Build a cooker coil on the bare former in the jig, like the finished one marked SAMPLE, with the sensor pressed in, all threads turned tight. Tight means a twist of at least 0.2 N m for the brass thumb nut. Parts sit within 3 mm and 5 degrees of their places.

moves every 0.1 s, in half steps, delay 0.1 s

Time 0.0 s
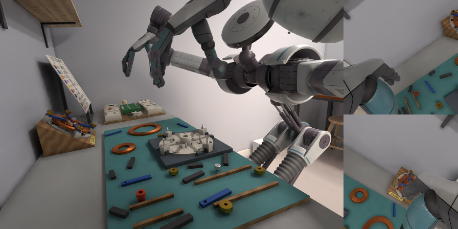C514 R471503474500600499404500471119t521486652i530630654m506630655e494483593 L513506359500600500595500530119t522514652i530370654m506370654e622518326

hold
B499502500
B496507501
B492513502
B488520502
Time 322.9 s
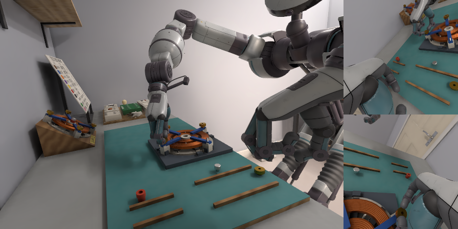C514 R490561402500600500472500404008t523538632i527577635m509556579e526445518 L550547330500600500598500480017t524468633i526416635m509446593e686493299

R500504502502524500500e542432436
R500506502502524500500e537446445
R501506504502524502500e524466464
R499504504502524502500e516478477
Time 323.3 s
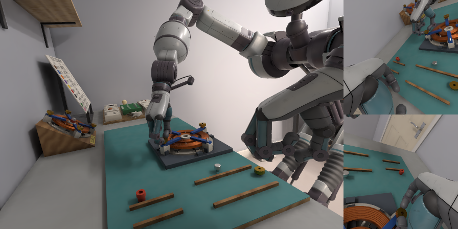C514 R490561402501600500456500410008t523538632i527578635m509556579e533435508 L550548330500600500598500480017t524468633i526416635m509446593e686493299

R499506504500526502500e513484480
R501506504500532502500e507494491
R500506502502536502500e489514510
R500506502502538500500e476532526
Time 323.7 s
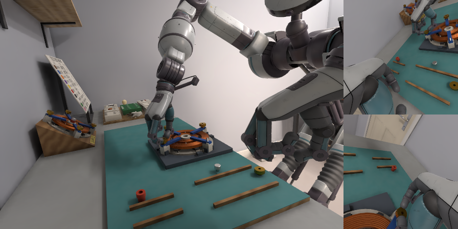C514 R490561402500600500438500421008t524538632i527578635m509556579e533434507 L550548330500600500598500480017t524468633i526416635m509446593e686494299

R500504502500538500500t503507497i501491496e472540527
R500504502500538502500
R500506502502546502500
R502506502502574502500e509496444
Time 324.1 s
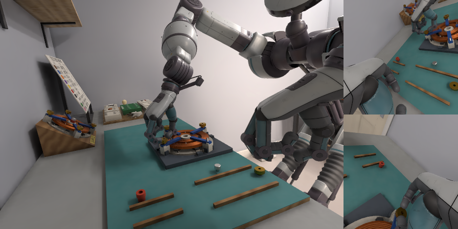C514 R490561402501600500419500442009t525538632i527577635m509556579e530439509 L550547330500600500598500480017t524468633i526416635m509446593e686493299

R502504502502598502500e518492412
R502504502502608502500e523496395
R504504499504606501500e505528408
R504504497504604501500e468582444
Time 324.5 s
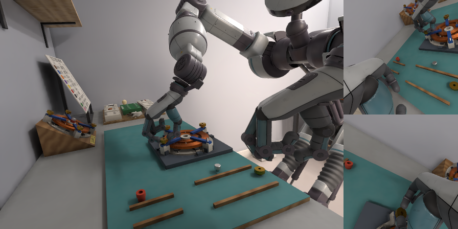C514 R491561403501600499400501506009t525537632i527577635m509556579e533440492 L550547330500600500598500480017t524468633i526416635m509446593e686493299

R504504497504604501500e446624468
R502504500504608501500e462614454
R502506498504614499500
R503504495504604499500e502558429
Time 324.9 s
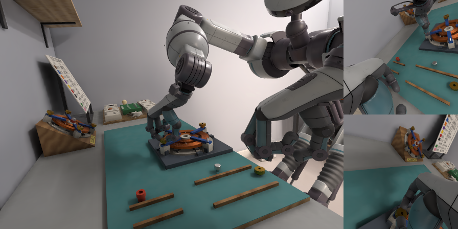C514 R492561403500600498433501574009t525537632i527577635m509556579e525460484 L550547330500600500598500480017t524468633i526416635m509446593e686493299

R501504496504584499500
R502504498504554499500
hold
R500504500502506498500
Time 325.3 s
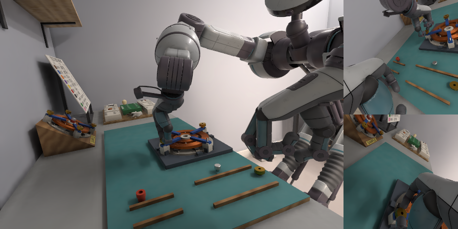C514 R492561402499600500479500598009t525537632i527577635m509556579e526466476 L550547330500600500598500480017t524468633i526416635m509446593e686493299

hold
hold
R500504500502492500500t500504499i500496498
R498504500502480500500t499500500i500499500
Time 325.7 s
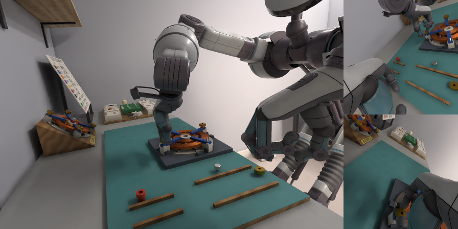C514 R492561402500600500480500598009t525537632i527577635m509556579e526467476 L550547330500600500598500480017t524468633i526416635m509446593e686493299

R498504500500460500500t500499500i500501500e501478516
R498504502500438498500
R499504504500410498500t500498500i500501500
R499504504500392498500t500498500e469504596
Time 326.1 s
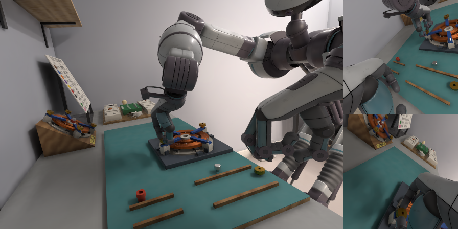C514 R492561402500600500448500585011t525536632i526579635m509556579e525461483 L550548330500600500598500480017t524468633i526416635m509446593e686493299

R499500504500382500500t500498500i500501499e462520624
R495500505498380500500t500499500
R496498501496380499500t500501500e483496627
R498500500496382499500t500501500e489498628
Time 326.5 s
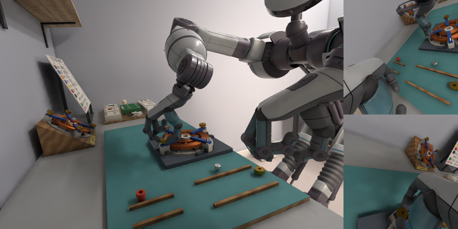C514 R491562403500600502402500519013t525534632i526580634m509556579e519463507 L550547330500600500598500480017t524468633i526416635m509446593e686494299

R498498500496388499500i500500501e493506617
R498500500496396499500
R496498501496410499500e497518582
R498500500496426499500
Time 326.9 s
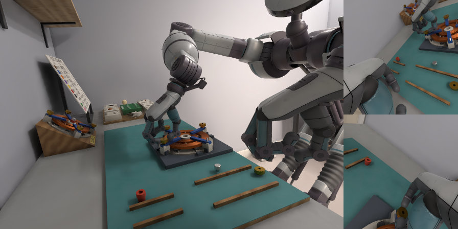C514 R491561402500600502417501444013t525535632i526580635m509556579e519465526 L550547330500600500598500480017t524468633i526416635m509446593e686494299

R498498498496436499500e500510538
R498500498498440498500
R498500498498442498500i500499499
R498500500497444496500
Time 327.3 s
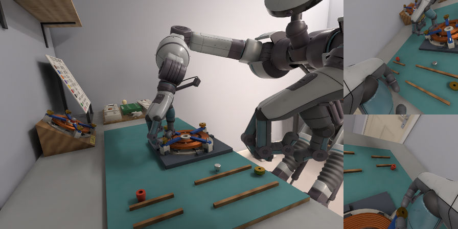C514 R490561402499600501450501413013t525535632i526580635m509556579e518468532 L550547330500600500598500480017t524468633i526416635m509446593e686494299

R498500500498446498500
R498500498498446498500
R500500498500444498500
R500502498500440498500
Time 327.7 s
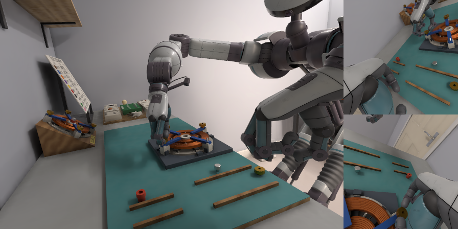C514 R490561402499600500487500401013t525535632i526580634m509556579e516481535 L550547330500600500598500480017t524468633i526416635m509446593e686494299

R500502498500436498500
R500502498500432498500e490568465
R500500498500424498500
R501500496502412498500i501500500e495548422
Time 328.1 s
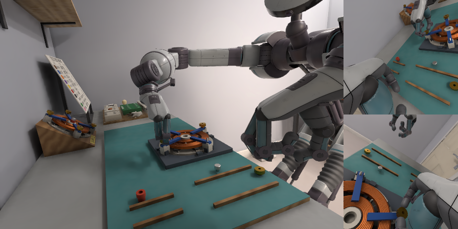C514 R490561402499600500534500406013t525535632i526580634m509556579e514496529 L550547330500600500598500480017t524468633i526416635m509446593e686493299

R501502496502402498500
R501500496502392500500e501520372
R504502497504384499500
R504498497504382501500e518494355
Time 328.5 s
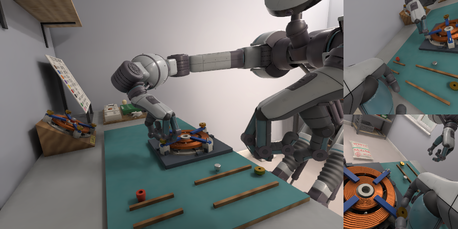C514 R491562401500600498588500452013t525535632i527580635m509556579e514502506 L550548330500600500598500480017t524468633i526416635m509446593e686494299

R506498499504380501500i499499500
R504498501504380501500e528482376
R504502501506382501500e530470398
R502498502505384503500i500501500m500500501e527432420
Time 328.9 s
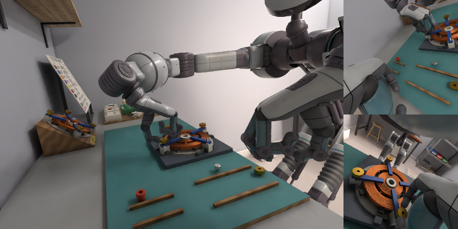C514 R492562401501600497593500536012t525535632i526580635m509556579e518499483 L550548330500600500598500480017t524468633i526416635m509446593e686494299

R502498502505390505500e524422447
R501496504505410505500e517436467
R501500504505436503500
R496496503503466504500m500499501
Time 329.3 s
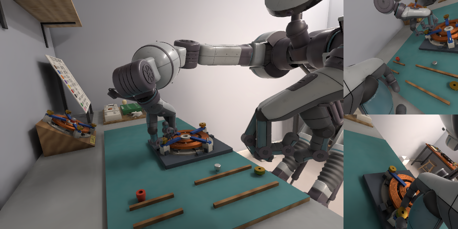C514 R492562401501600499547500588013t525535632i526581635m509556580e521487476 L550548330500600500598500480017t524468633i526416635m509446593e686493299

R498500502
R498500502500498502500
hold
hold
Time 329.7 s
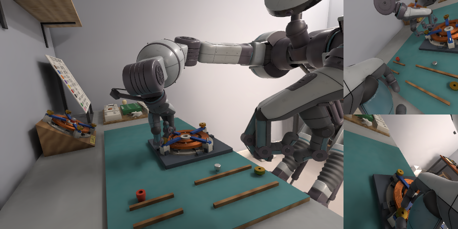C514 R492561402500600500538500592013t525535632i526581635m509555581e521486476 L550548330500600500598500480017t524468633i526416635m509446593e686493299

R500500500t499499501i500499500m500499512
R500500500500504500500i500496501
R500500500500508500500
R500500500500514500500i500496500
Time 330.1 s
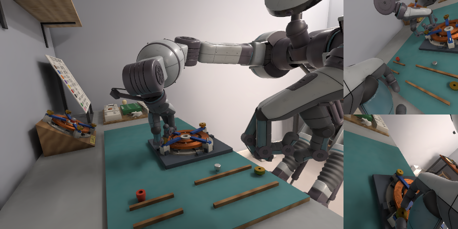C514 R492561402500600500541500591012t524534633i526578636m509554592e521487476 L550548330500600500598500480017t524468633i526416635m509446593e686493299

R500500498500532500500t500503500i500498499e500508498
R497500496500556500500t501508498i501494497m500500497
R497500496500586500500t501512496i502490495m500499496e492522513
R497502496500608500500t501513495i502488494
